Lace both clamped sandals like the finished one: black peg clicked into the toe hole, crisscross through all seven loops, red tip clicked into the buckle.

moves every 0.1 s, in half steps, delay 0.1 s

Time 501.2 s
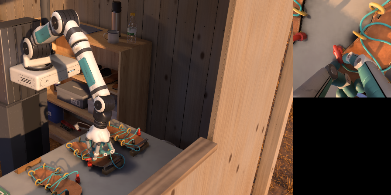C525 R462727569487599493587515547037t500525608i513497649m516522608r484522608l490495648e420597631

R493490493514524468500
R491490494513522466500
R490488497512518465500
R490490497512516462500
R490492497511512460500
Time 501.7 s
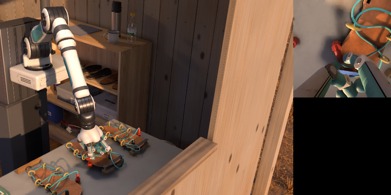C525 R461725568517598506595482527037t500525607i513497649m516522608r484522608l490495648e411593627

R488492496511508460500
R488492496510506459500
R487496499510504459500
R487496499510500459500
R489498498509500457500
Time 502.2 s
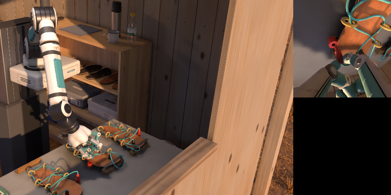C525 R459723567554583514581444516037t500525607i513497649m516522608r484522608l490495648e399595620

R489500498509500457500
R487502499510500459500
R487502499509500457500
R487504499509500457500
R489506498508500460500
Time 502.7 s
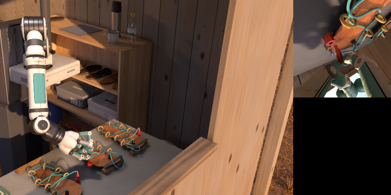C525 R457723566581555520554416510037t500525607i513497649m516522608r484522608l490495648e391607610

R490508500508500463500
R493504500504500475500
R497500502
hold
hold
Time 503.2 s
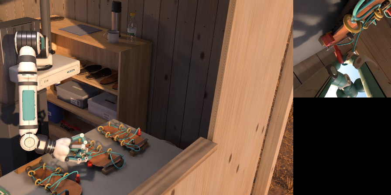C525 R455723566591535522534406506037t500525607i513497649m516522608r484522608l490495648e388615606

hold
hold
R501498504
hold
hold
hold
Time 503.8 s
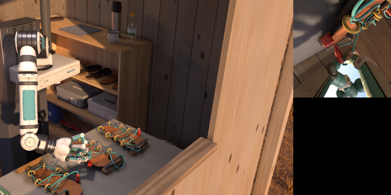C525 R456723566591535522535406506037t500525607i513497649m516522608r484522608l490495648e388615606

R502496503491496501500
R502496503482490503500
R502496503478488503500
R504498502478488503500
R503500505481488504500
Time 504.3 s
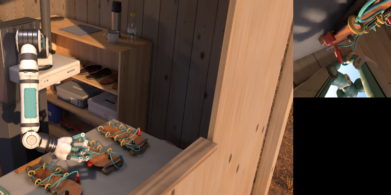C525 R456723566589540523535409522037t500525607i513497649m516522608r484522608l490495648e389613607

R502502503485492503500
R501500502488494501500
R500500503493496500500
R500500503
R500498503498500501500
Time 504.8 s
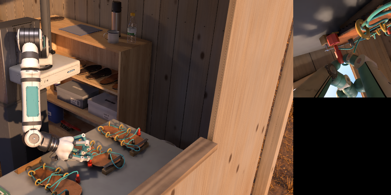C525 R457724566587544524535412532037t500525607i513497649m516522608r484522608l490495648e390612607

R500498503
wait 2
R498498501
R498500501
hold
R498502501
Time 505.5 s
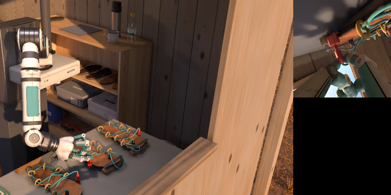C525 R457725566587544524536412532037t500525607i513497649m516522608r484522608l490495648e390612607

R500502500
R500502503
R500500503
hold
hold
